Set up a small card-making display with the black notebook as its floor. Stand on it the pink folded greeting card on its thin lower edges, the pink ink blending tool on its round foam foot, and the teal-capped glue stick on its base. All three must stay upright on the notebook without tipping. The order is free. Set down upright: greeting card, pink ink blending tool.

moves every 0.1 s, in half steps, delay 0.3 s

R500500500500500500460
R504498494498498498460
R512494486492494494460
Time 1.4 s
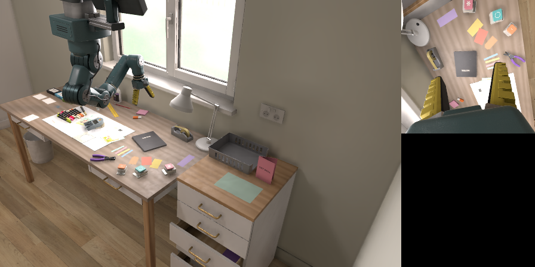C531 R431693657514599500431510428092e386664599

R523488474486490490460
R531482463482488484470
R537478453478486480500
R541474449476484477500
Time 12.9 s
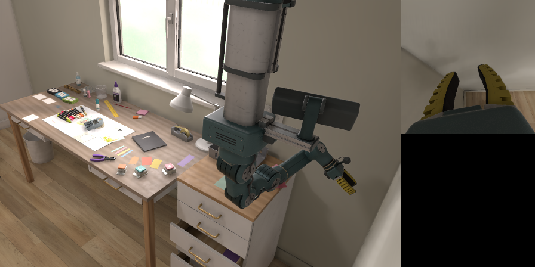C531 R682722516572557462453500412045e577699500

hold
hold
hold
hold
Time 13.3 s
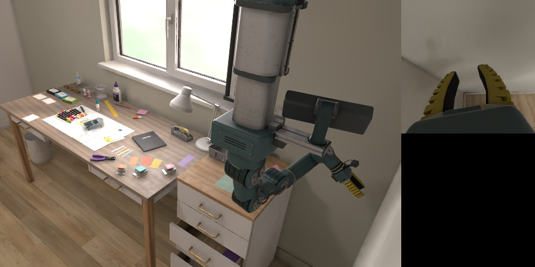C531 R687722512572557462453500412045e583699495

R500502500502500500478
R496514496508506504500
R492530492514514510500
R484550490524520517500
R476566489534526521500
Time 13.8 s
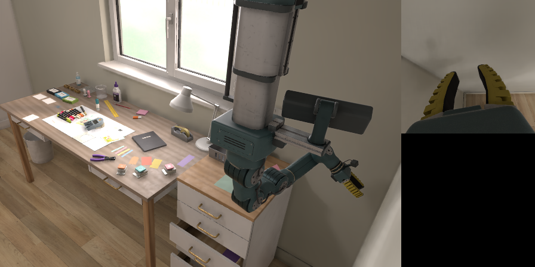C531 R686722512572558462453500412045e583699495

R468574489537530525500
R464572493537534527500
R460568499535536529500
R456566505535534529500
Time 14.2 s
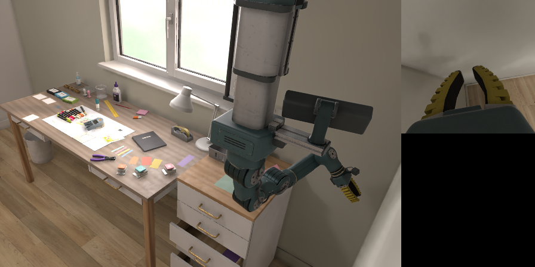C531 R683732510560571463441509420024e585698495

R452560509533534529500
R448556513531536531500
R448550521531536533500
R447544523531536533500
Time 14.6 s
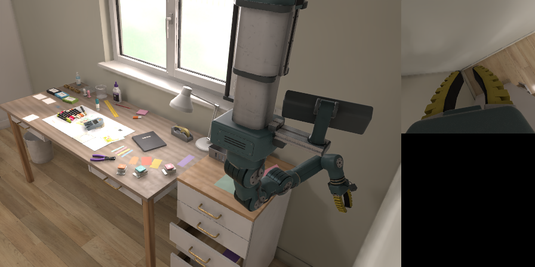C531 R675747510535590473421514441024e587698493

R445538527531536533500
R443532533529536535500
R445524539529536537500
R445518543529534537500
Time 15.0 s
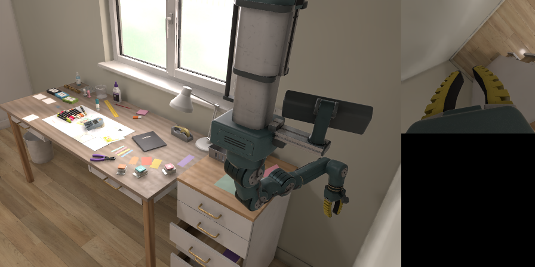C531 R663759513508599489406504467024e589697492

R447512545527534539500
R449506547527532539500e510504490
R453496553529532539500
R453492555529532541500
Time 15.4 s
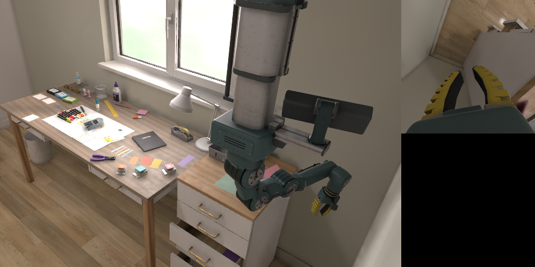C531 R651764521482598512402483492024e591697490

R459486557529530541500
R463482559531528539500
R467476561533526539500
R471472561535526539500
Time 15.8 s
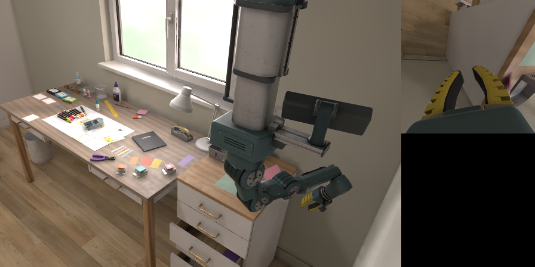C531 R640764532461584537411455509024e593698488

R477466564537526537500
R477466562539526533500
R477468558541524527500
R477472550540522521500
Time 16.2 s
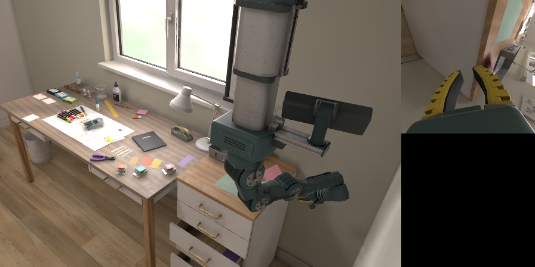C531 R633759545450560563430430511024e594698486

R479478536532520513500
R484484522522514504500
R490494510512508500500
hold
